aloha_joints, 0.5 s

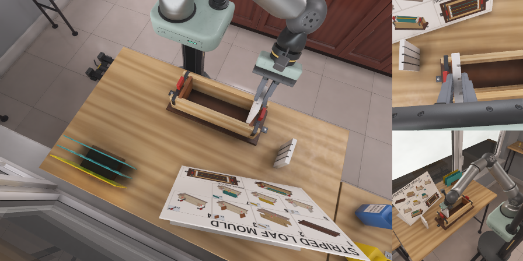R joints -16 44 67 101 -71 72 -73, 380 448 190, 44 -1 -90, -1 -100 0, 13. Torso joints 542. Base. Camera 719 380 701, -31 -12 -94, -40 92 1
[-0.271, 0.762, 1.176, 1.758, -1.246, 1.261, -1.280, 0.12, 0.542, 0.000, 0.000, 0.000]

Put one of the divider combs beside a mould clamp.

[-0.297, 0.808, 1.125, 1.795, -1.308, 1.217, -1.216, 0.00, 0.543, 0.000, 0.000, 0.000]
